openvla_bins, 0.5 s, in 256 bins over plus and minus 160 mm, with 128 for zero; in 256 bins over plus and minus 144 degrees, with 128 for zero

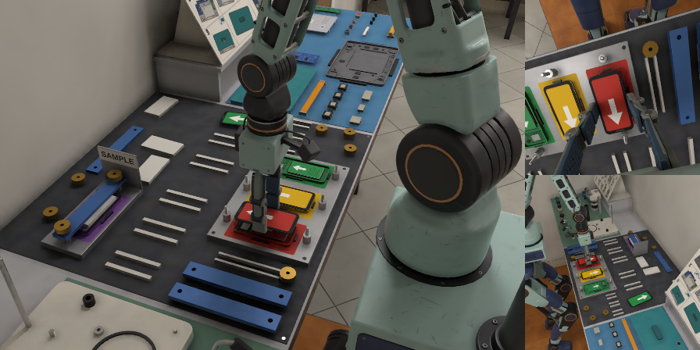R 7 63 950, 0 78 63, -36 58 -73, 53. Base. Camera 1477, 0 -79 -62

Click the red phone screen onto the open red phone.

129 134 129 128 128 128 83 128 128 128
